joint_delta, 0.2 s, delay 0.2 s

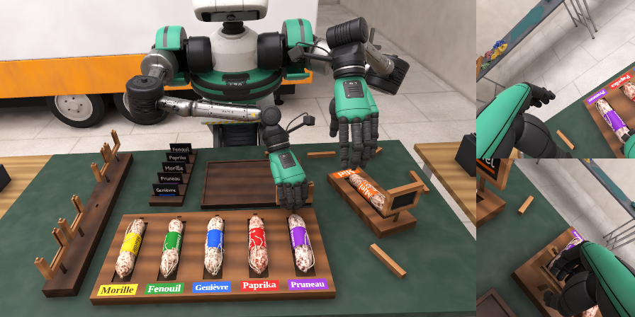R joints 96 8 -97 92 52 -68 76, 499 142 899, 0 4 -100, 95 32 1, 24, tips 14 27 124, 21 67 125, 3 66 125, -13 67 122, -28 69 110. L joints 89 47 -52 98 61 -94 39, 580 215 1110, 0 0 -100, -100 1 0, 96, tips 15 12 123, 21 -106 124, 4 -106 125, -13 -107 122, -28 -104 102. Torso joints 231. Base. Camera 1141 22 1485, -82 -2 -57, 1 100 -5

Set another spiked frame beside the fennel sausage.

R505501506502507495496499t500500500i500500500m501500500r500500500l500499500 B500500500
